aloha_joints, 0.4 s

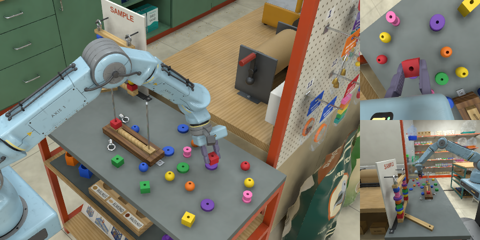R joints 17 56 0 79 -55 60 -78, 619 -272 92, -14 -48 -87, -95 31 -1, 29. Torso joints 576. Camera -66 -765 963, 57 51 -65, 68 -73 2
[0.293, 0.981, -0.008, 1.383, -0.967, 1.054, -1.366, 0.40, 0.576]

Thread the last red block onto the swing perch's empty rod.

[0.223, 0.929, -0.040, 1.317, -0.885, 1.362, -1.309, 0.00, 0.576]
